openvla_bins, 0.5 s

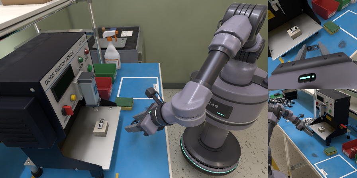R -4 132 615, -55 32 77, 52 -59 62, 49. Camera 584, -5 -79 -61

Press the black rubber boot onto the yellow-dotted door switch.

76 111 109 132 77 85 90
